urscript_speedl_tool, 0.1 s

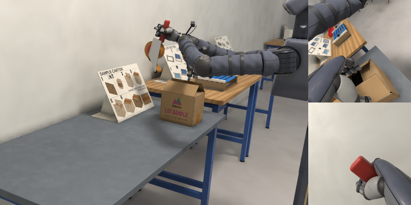R 18 150 2079, -85 -12 -52, -47 -30 83, 0, tips 15 48 119, 20 36 76, 5 35 76, -9 29 72, -23 45 95. L 236 393 1974, 0 100 -1, -51 -1 -86, 70, tips 15 -4 124, 21 -89 126, 4 -89 125, -13 -90 122, -28 -91 108. Base. Camera 1446, 2 27 96, 100 -7 0

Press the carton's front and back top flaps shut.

speedl(in_tool([-0.166, -0.023, -0.005, 0.17, -0.13, 0.34]), a=5) # right
rq_move(255) # right
set_thumb([0.000, 0.000, 0.000]) # right
set_index([0.000, 0.000, 0.000]) # right
set_middle([0.000, 0.000, 0.000]) # right
set_ring([0.000, 0.000, 0.000]) # right
set_little([0.000, 0.000, 0.000]) # right
speedl(in_tool([-0.001, -0.113, 0.074, 0.00, 0.00, 0.00]), a=5) # left
rq_move(69) # left
set_thumb([0.000, 0.000, 0.000]) # left
set_index([0.000, 0.000, 0.000]) # left
set_middle([0.000, 0.000, 0.000]) # left
set_ring([0.000, 0.000, 0.000]) # left
set_little([0.000, 0.000, 0.000]) # left
set_base([0.000, 0.000, 0.00])
